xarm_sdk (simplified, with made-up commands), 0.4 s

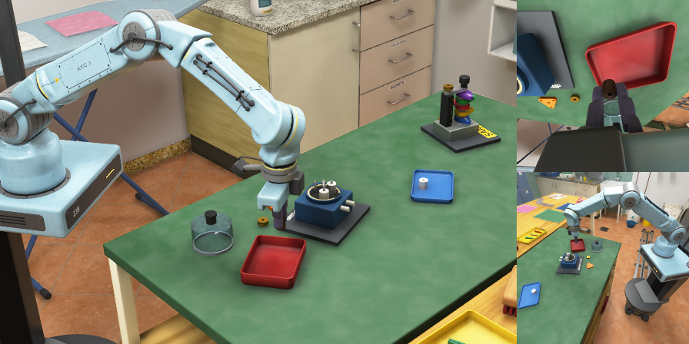R 692 -146 90, 0 0 -100, -6 -100 0, 18. Base. Camera 1046 -1432 920, -26 84 -48, 96 27 -5
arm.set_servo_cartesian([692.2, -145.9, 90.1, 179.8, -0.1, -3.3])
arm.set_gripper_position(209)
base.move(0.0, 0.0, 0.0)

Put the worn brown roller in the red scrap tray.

arm.set_servo_cartesian([683.1, -183.9, 71.7, 179.7, -0.2, -3.3])
arm.set_gripper_position(5)
